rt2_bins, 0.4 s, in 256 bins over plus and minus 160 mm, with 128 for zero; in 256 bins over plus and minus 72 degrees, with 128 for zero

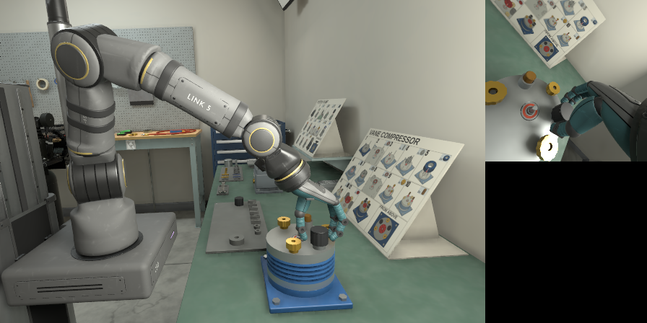R 506 -118 125, -2 -1 -100, 100 5 -3, 40, tips 12 13 104, 20 65 105, 5 65 105. Base. Camera 362 -605 368, 2 98 -20, 100 -3 -4

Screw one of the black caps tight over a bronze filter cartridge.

0 128 127 130 128 127 218 129 128 128 128 128 128 128 128 128 128 128 128 128
